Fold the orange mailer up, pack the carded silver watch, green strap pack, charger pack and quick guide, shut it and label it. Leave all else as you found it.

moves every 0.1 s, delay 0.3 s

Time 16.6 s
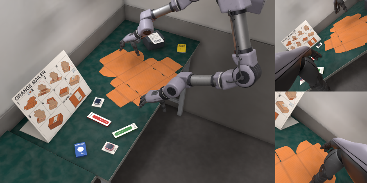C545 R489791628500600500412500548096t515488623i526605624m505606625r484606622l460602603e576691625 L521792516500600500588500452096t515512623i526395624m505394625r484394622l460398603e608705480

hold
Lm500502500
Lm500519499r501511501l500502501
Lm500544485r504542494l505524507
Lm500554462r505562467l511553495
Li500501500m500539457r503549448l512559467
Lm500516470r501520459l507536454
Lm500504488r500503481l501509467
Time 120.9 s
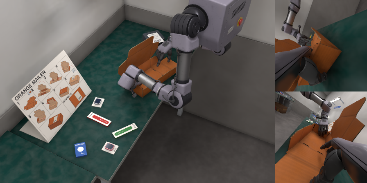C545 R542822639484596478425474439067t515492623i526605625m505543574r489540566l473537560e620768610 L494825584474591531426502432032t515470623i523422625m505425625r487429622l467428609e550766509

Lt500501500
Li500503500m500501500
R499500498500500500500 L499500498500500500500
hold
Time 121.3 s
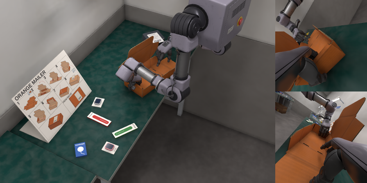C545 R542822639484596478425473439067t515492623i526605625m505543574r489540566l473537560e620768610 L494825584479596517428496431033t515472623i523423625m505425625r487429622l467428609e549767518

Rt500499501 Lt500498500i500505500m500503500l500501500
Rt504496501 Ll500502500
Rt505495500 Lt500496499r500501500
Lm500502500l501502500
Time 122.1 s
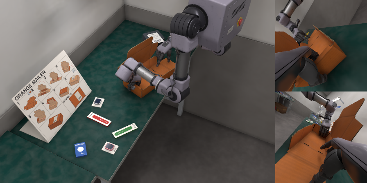C545 R542822639483596477426472439072t515487623i526605625m505543574r489540566l473537560e620768611 L493825584480597515428496431032t515474623i523426625m505427625r487430622l467431609e549767518

Rt497502501 Lt500495499r500502500
Rt496503501 Lt500494499
Rt495503501 Lt500493499i500502500
Lt501485496i500506499m500503499r500502499
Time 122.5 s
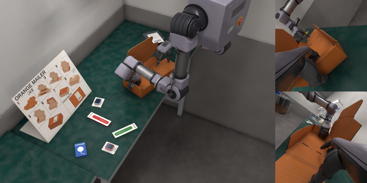C545 R541822639482596477426471439073t518486623i526605625m505543574r489540566l473537560e620768611 L493825584481598511428494431032t516474624i523427625m505428625r487431622l467431609e549767521

R503510498t495503501 Lt502475492i499511498m500506499r500504499
Rt494504501 Lt503471489i499513497m500507498
Li499513498m500507499r500504499l500501500
Lt503473490i499512498m500506499r500504499l501502500
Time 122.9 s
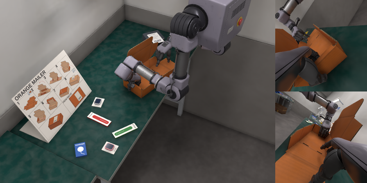C545 R541822639483596477426472439073t517486623i526605625m505543574r489540566l473537560e620768611 L493825584481598511428494431028t515472623i523429625m505429624r487432621l467431609e549767521

Rt495505501
L502501502501500499500i499511497
Rt494506501 L502501502503500497500t503473489
L502501502504501496500
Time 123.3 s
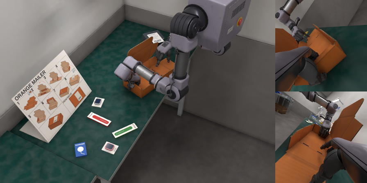C545 R541822639483596477426472439073t516486623i526605625m505543574r489540566l473537560e620768611 L493825583481598511428494430022t515469623i522431625m505432625r488435621l468433609e548767521

L502501502504501496500
L503500502504501496500t504475490
Rt494507502 L503500502504501496500m500505498r500503499
L502500502504501496500
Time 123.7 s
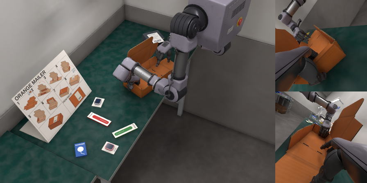C545 R541822639483596477425472439073t516486622i526605625m505543574r489540566l473537560e620768610 L492825583486598514428500431021t515468623i522432625m505432625r488435621l468433609e545767518

L502500502504501496500
Rt494507502 L502501502504501496500
L502500502504501496500
L503500502504501496500
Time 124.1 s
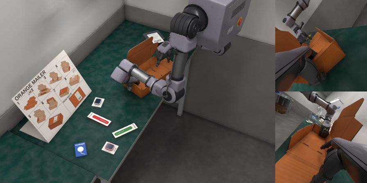C545 R541822639483596477425472440072t515487623i526605625m505543574r489540566l473537560e620768610 L492825583490598519427506432020t515467623i522432625m505433624r488435621l468433609e542766516

Rt495507502 L503500502505501496500
L502500502505501496500
Rt495508502 L502500502504501496500
L503500502503501497500
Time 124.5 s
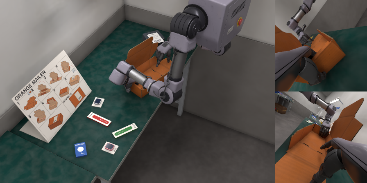C545 R541823638483596477425472440072t515487623i526605625m505543574r489540566l473537560e620768611 L492825583495597524426513434019t515467622i522432625m505433624r488435621l468433609e539766513

hold
hold
Lt503477491
hold
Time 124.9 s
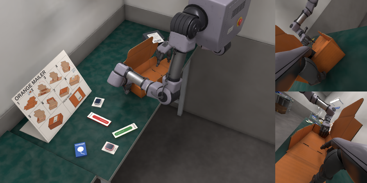C545 R541822639483596477425473440072t515487623i526605625m505543574r489540566l473537560e620768611 L492825583499596527426517435019t515467622i522432625m505433624r488435621l468433609e537765512

hold
L503501503498499502500t503481493i500508498m500504499
L503501503495498505500t502486495i500505499m500502499r500502500
L503501502493497507500t502490497i500503499m500501499
L502502502493497508500t501492498i500502500
L502502501493498508500t501494498i501501500m499500500
L501502500493498507500t501495498i501500500r500501500
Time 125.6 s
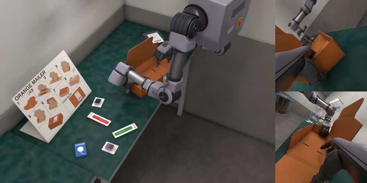C545 R542822639483596477425473440071t515488623i526605625m505543574r489540566l473537560e620768610 L492825583493597522426510433019t515467622i522432625m505433624r488435621l468433609e541766514

Rt494507501 L500502500495498504500t501495499i501500500m500499501
L500502499497499502500t501494499i500502500m500502500l500502500
Li500502500m500502500
Rt494506501 Lt500495499i500503500
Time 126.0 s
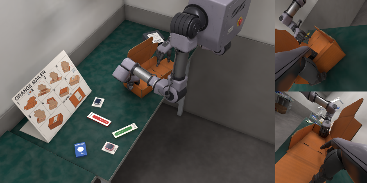C545 R542822639483596477425473440070t515489623i526605625m505543574r489540566l473537560e620768610 L492825583483598513428496430022t515468623i522431625m505432624r488435621l468433609e547767519

Lt501492498i500504500
Lt502482494i500509498m500505499r500503499
Lt503474490i499513497m500507498r500504499
Rt494506501 Lm500507498
